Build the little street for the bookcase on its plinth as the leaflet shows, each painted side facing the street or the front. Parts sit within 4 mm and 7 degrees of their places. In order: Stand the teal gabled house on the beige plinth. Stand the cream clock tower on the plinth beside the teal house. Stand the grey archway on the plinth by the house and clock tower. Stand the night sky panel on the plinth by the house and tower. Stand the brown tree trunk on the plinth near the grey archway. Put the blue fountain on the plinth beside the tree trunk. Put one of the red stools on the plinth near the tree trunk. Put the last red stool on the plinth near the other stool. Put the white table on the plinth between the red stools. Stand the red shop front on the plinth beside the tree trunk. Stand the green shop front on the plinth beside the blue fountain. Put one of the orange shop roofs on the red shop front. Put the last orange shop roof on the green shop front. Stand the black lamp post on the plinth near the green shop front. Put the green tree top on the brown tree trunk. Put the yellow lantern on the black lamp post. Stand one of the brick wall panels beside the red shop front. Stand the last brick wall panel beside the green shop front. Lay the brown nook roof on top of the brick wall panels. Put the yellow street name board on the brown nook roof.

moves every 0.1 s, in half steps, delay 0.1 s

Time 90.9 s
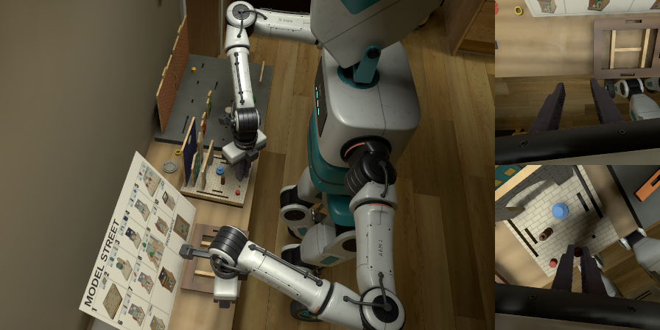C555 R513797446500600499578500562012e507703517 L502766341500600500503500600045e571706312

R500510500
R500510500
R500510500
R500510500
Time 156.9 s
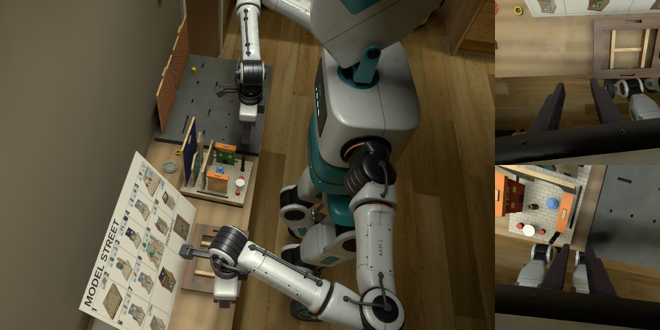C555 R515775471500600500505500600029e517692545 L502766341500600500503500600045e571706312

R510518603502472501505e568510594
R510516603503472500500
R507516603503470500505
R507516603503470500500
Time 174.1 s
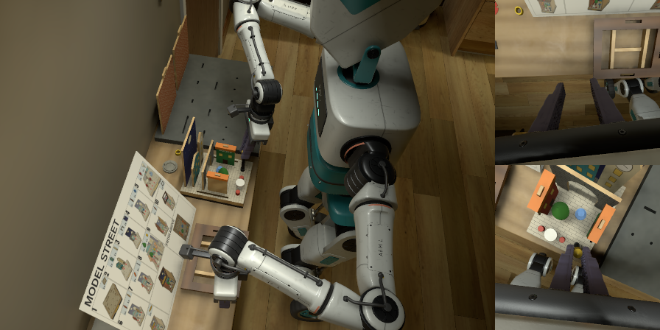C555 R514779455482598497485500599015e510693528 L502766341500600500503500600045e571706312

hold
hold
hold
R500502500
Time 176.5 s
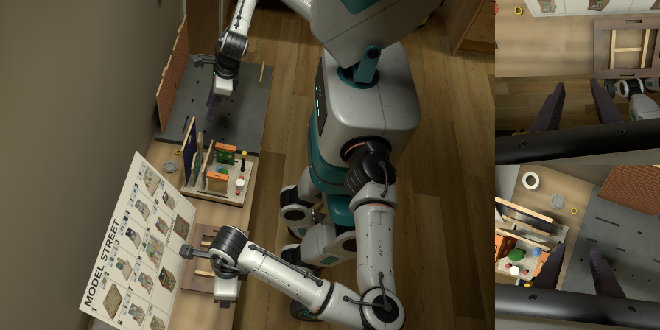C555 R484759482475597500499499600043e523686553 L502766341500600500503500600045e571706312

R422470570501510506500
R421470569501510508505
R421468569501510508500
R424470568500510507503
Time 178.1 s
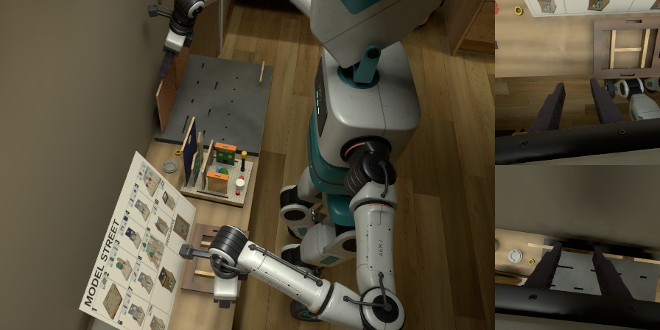C555 R450750513466594505514500599055e528688560 L502766341500600500503500600045e571706312

R500522500
hold
R500504500
hold
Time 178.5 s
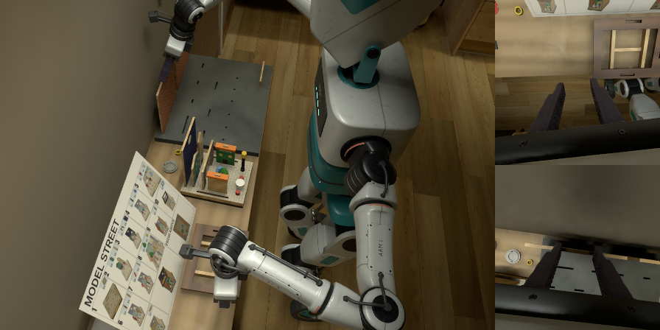C555 R449754513466594505515500599055e528690560 L502766341500600500503500600045e571706312

R500500500500500500474
hold
hold
hold
hold
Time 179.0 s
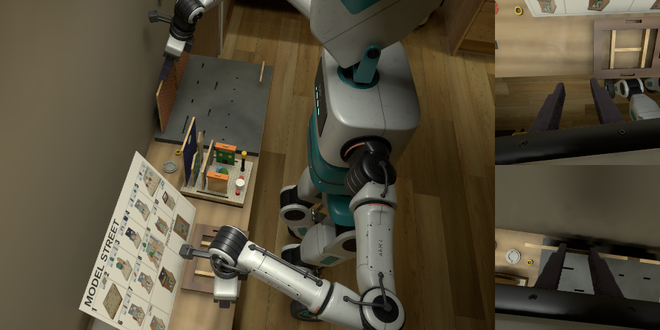C555 R449754513466594505514500599039e528690560 L502766341500600500503500600045e571706312

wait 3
R500488500
R500474500
R501460498
R505452496500498500500
R521446485501490498500
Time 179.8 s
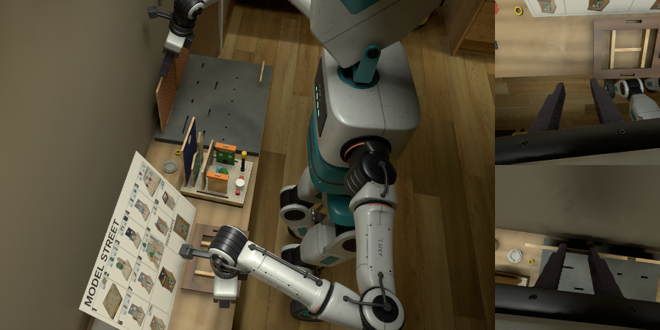C555 R450749513467594505514500599039e528688560 L502766341500600500503500600045e571706312

R543446472501480498500e515470503
R561454460500472497500
R570466454501468496500
R574474452501466496500
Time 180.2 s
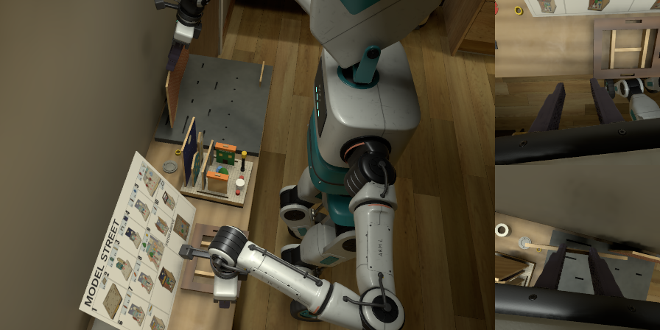C555 R458738508467595501501500600039e531683561 L502766341500600500503500600045e571706312

R574474452501464496500
R575474451500464497500
R575474451500466497500
R574474452500466497500e510484503
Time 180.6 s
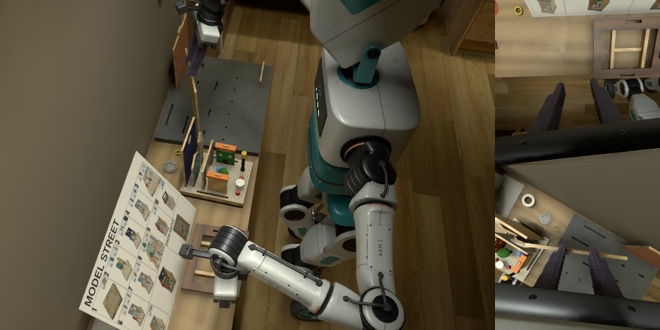C555 R474732497470595493475499597039e534682563 L502766341500600500503500600045e571706312

R572472451498466499500e512480501
R572472451497466500500
R574474452497464500500
R572474451497464500500
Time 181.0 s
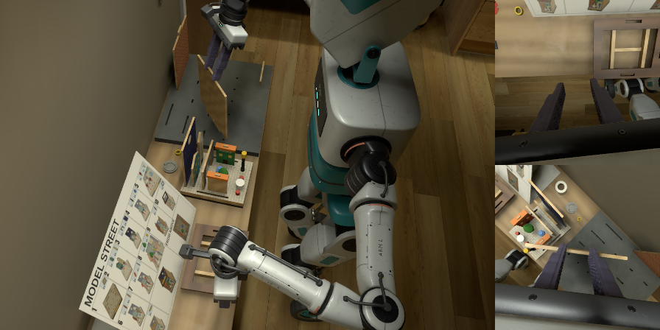C555 R490726486473595485451500587039e536678564 L502766341500600500503500600045e571706312

R572474448499466502500
R564474442499466502500
R552478434499466502500e482478470
R535482421497466500500e472476453
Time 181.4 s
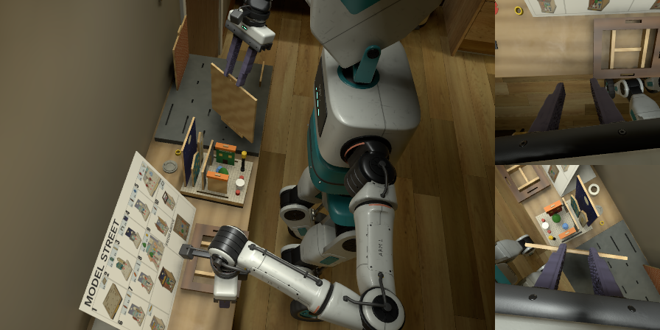C555 R505721474477595478430500571039e535675561 L502766341500600500503500600045e571706312

R518486410497466500500e461478438
R501494400499468502500e453484424
R488498397499470502500e453490414
R480498397498472499500e457496412
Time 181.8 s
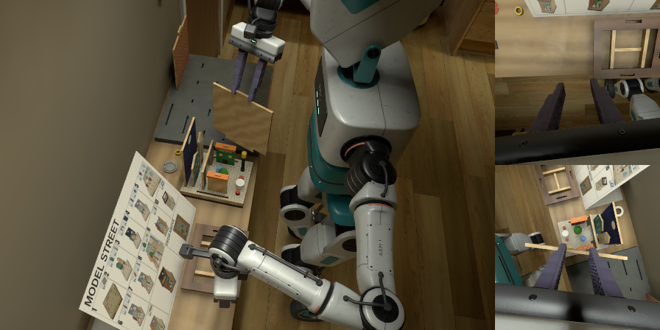C555 R509718455483594472414500551039e527670547 L502766341500600500503500600045e571706312

R479500399497472500500
R475508401499474502500
R471518407499474502500
R460542432497480500500
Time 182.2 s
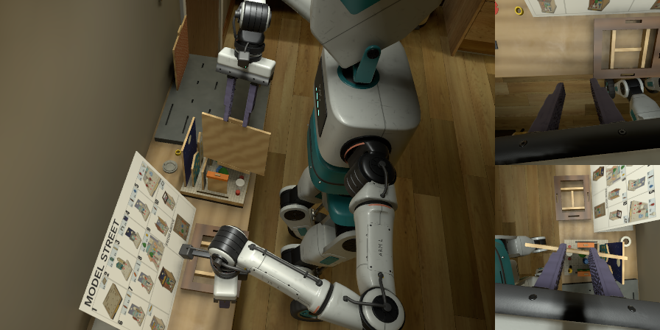C555 R505719433490595469405500531039e518671527 L502766341500600500503500600045e571706312

R451568465496486502500e478540476
R450580498
R454580519
R468570531
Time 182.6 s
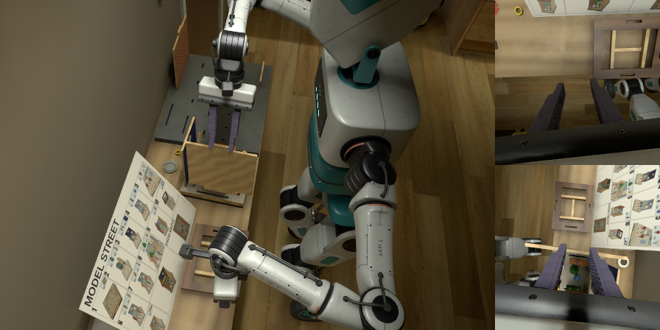C555 R496732424493594467402500520039e513679520 L502766341500600500503500600045e571706312

R481556533
R490538527
R498524520
R501512513
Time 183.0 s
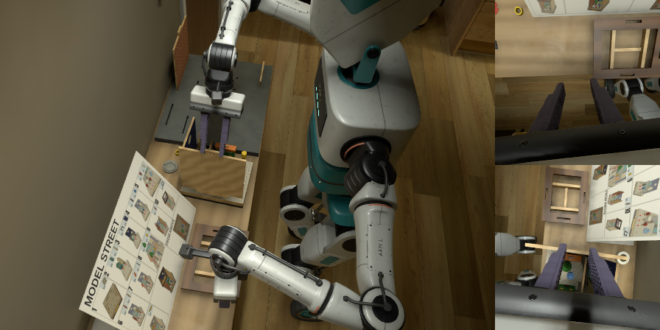C555 R491744430493594466402500520039e511687526 L502766341500600500503500600045e571706312

hold
hold
hold
R498500499
R498504499
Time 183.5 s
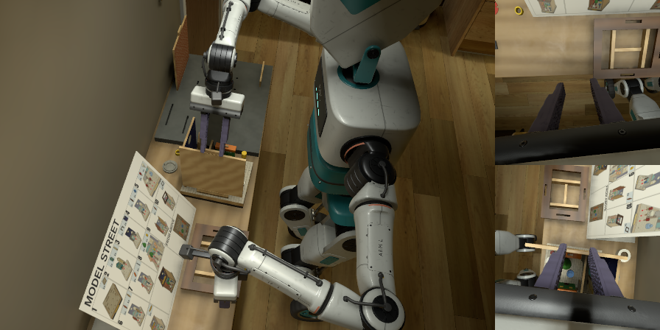C555 R491746432493594467402500520039e511687527 L502766341500600500503500600045e571706312

R498508499
R500510500
R500510500
R500508500
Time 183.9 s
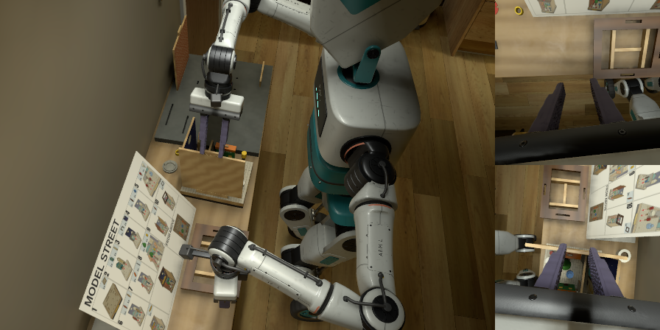C555 R491748431493594467402500520039e511688527 L502766341500600500503500600045e571706312

R500508500e501494498
R500508500e501494498
R500508500e500500500
R499510502e498506499
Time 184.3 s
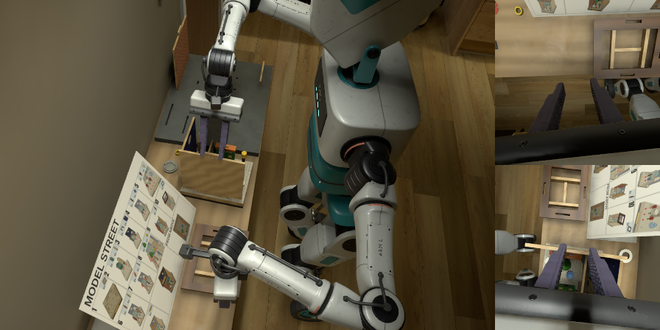C555 R491750431493594467402500520039e511688527 L502766341500600500503500600045e571706312

R499510502
R500508500
R500506500
hold
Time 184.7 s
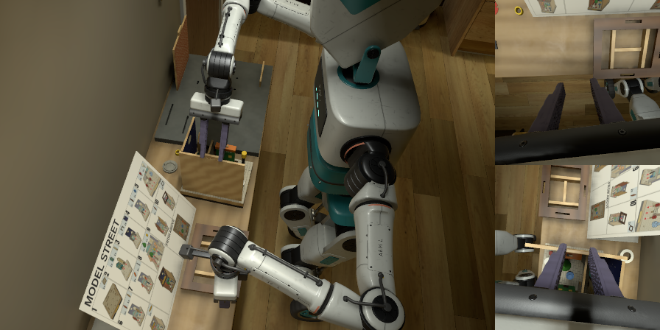C555 R490752431493594466402500520039e511689528 L502766341500600500503500600045e571706312

hold
R500502500
R500502500501500498510
R500502500501500498509
hold
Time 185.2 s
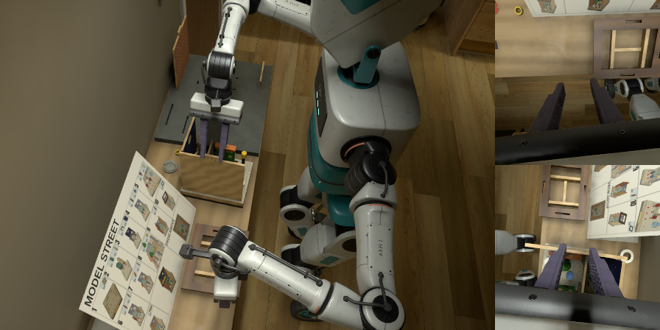C555 R490752431493594467402500520039e511689527 L502766341500600500503500600045e571706312

R500502500500500500500
R500500500
hold
hold
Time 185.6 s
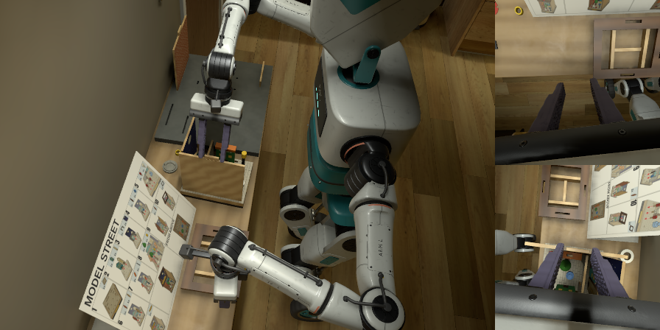C555 R491752431493594467402500520048e511689527 L502766341500600500503500600045e571706312

hold
hold
hold
hold
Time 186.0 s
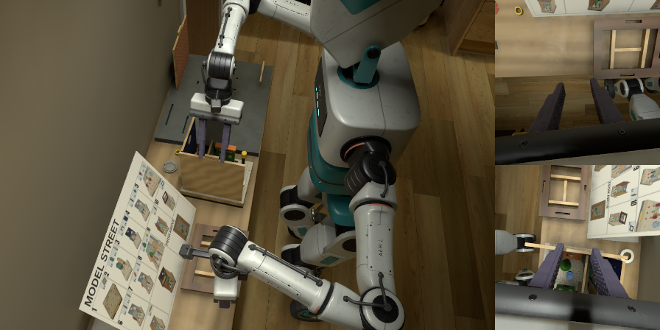C555 R491752431493594467402500520048e511689527 L502766341500600500503500600045e571706312

R500480500
R497462508500502500500
R488466541504512498500
R478482578505524496500
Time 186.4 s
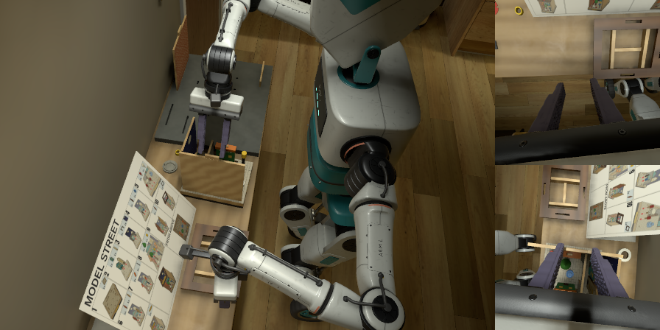C555 R490747433493594467402500522048e511688528 L502766341500600500503500600045e571706312

R476494598505532496500e525490568
R475500603505534496500e530490571
R475500603505534496500e532496568
R472500603505532496503e533500561
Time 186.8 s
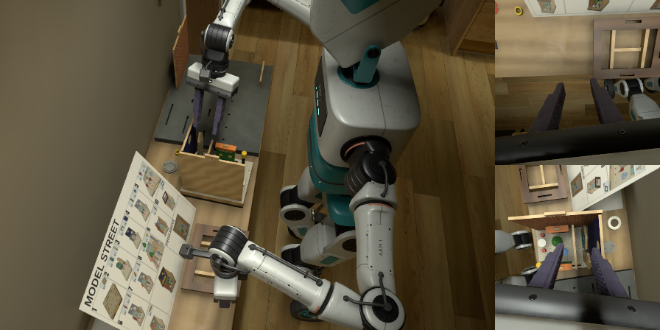C555 R485745454488595473410502544048e517686541 L502766341500600500503500600045e571706312

R472502603505532496500e536502560
R472500603507534497500e538502557
R472500603506534499500e539504552
R472500603504534501500e540506551
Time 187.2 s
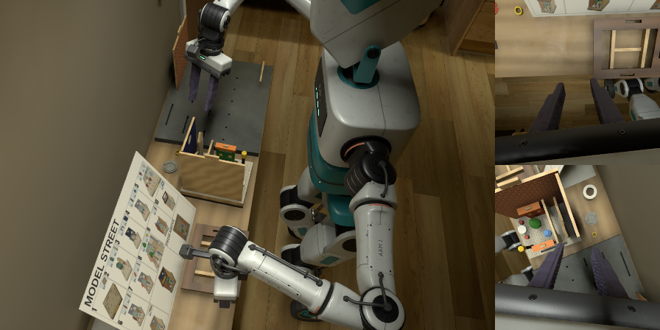C555 R479746477484597480425501566051e525686555 L502766341500600500503500600045e571706312

R474500605503534500500e540506546
R474502605503534500500e540510544
R472500603504534501500e537508537
R472500603503534502500e537508534
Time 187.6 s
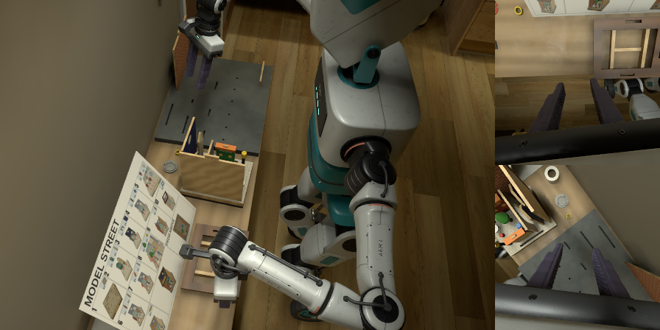C555 R474746500480597486444500583051e534688566 L502766341500600500503500600045e571706312

R472500603500534503503e538510532
R472500603500534503500
R472500603502534504500
R472500603502534504500
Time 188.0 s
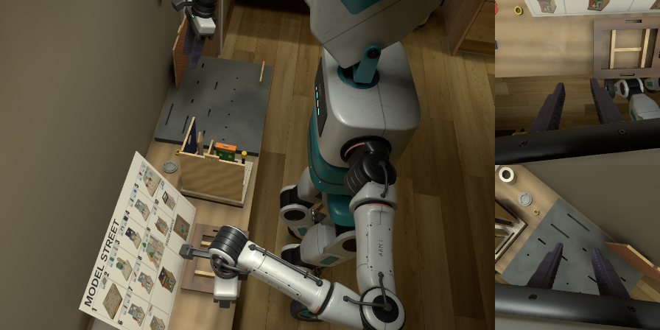C555 R468746523475596492467499594053e543690573 L502766341500600500503500600045e571706312

R472500603499534504500
R472500603499534504500
R472500603501534506500e521506512
R475500600500532507500e517502510
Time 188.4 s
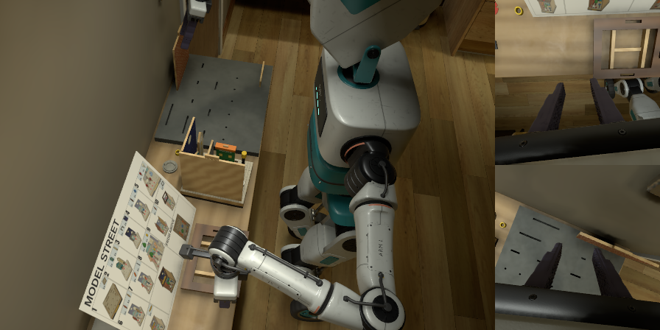C555 R462746545471596499492499600054e548694577 L502766341500600500503500600045e571706312

R476498591500528507500e514502508
R479502576500524507500
R487510549499516504500
R494518523500508503500
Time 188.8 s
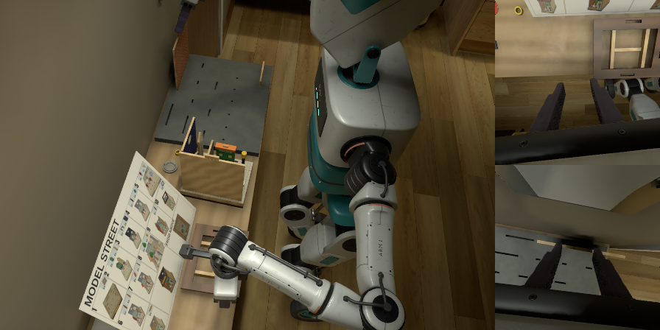C555 R458746564467594504512500599054e552694579 L502766341500600500503500600045e571706312

R497514508502504501500
hold
R500500500
hold
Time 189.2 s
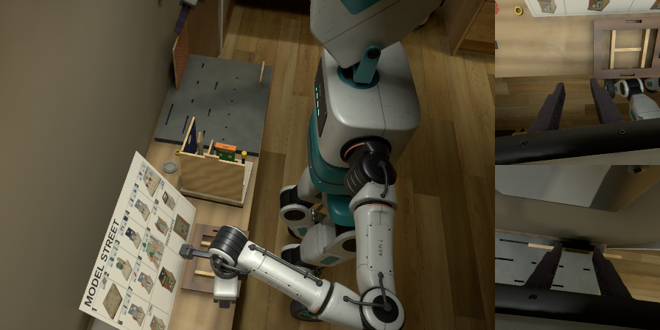C555 R457748566466594505515500599054e552696579 L502766341500600500503500600045e571706312

R500502500
R500512497
R501522496
R501524498
R500522500
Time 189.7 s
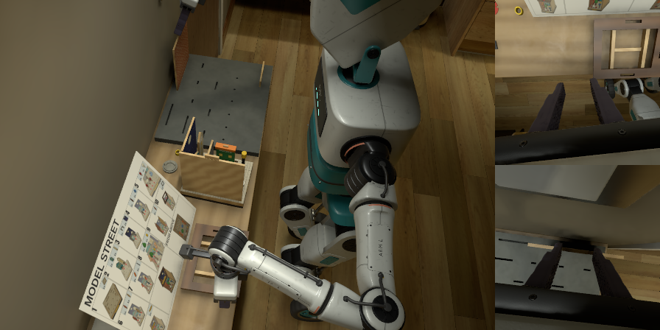C555 R457751565466594505515500599054e552696580 L502766341500600500503500600045e571706312

R500514500
hold
hold
R501500498500500500476
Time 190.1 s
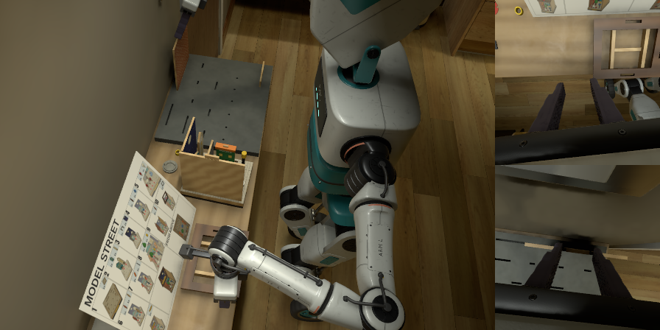C555 R457754565466594505515500599054e553697580 L502766341500600500503500600045e571706312

hold
hold
hold
hold
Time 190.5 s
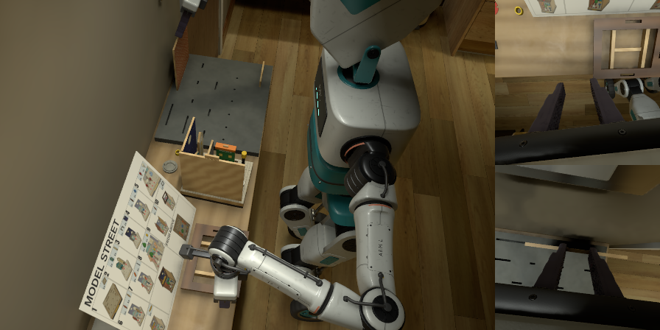C555 R457754565466594505515500599039e553697580 L502766341500600500503500600045e571706312

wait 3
R500486500
R500472500
R498458499
R501452496
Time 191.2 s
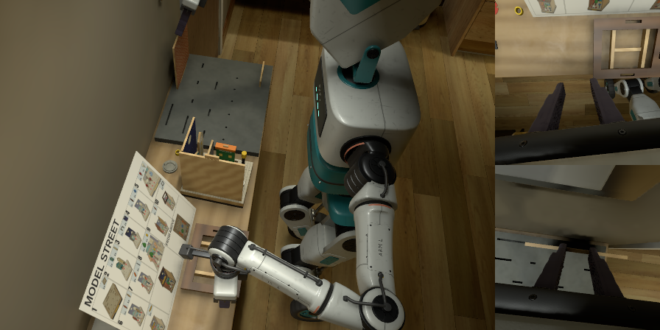C555 R457751565467594505515500599039e552697580 L502766341500600500503500600045e571706312

R510456475497512498500
R520462455496524495500e490476490
R526476440496530495500e488476489
R530492435496534495500
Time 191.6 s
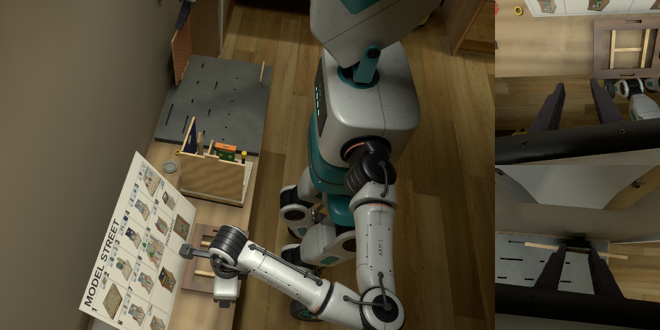C555 R460742560469595507523501597039e551693578 L502766341500600500503500600045e571706312

R531500433496536495500
R529498432496534495500
R531498433496534495500
R531498433496536495500
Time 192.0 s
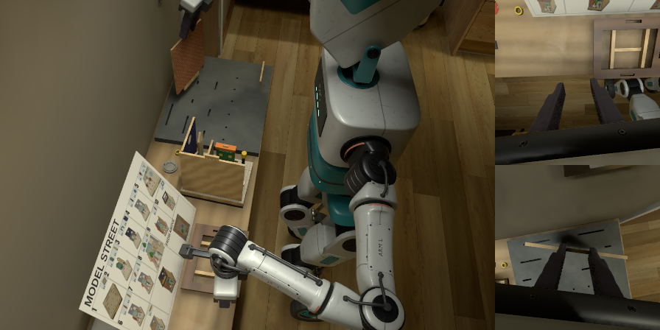C555 R466741546475596512548502588039e547690575 L502766341500600500503500600045e571706312

R531498433498536496500e468478472
R531498433501536496500e467472467
R531498433501536496500
R529498432500536497500
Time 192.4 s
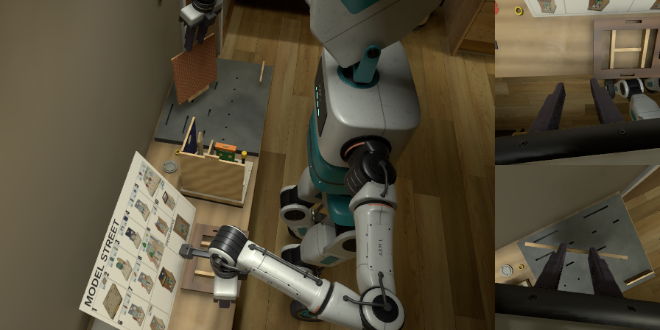C555 R472741531482597517570500572039e540685569 L502766341500600500503500600045e571706312

R531498433501534498500
R531498433501534498500
R529498432500536500500
R531498433503536500500e467476449
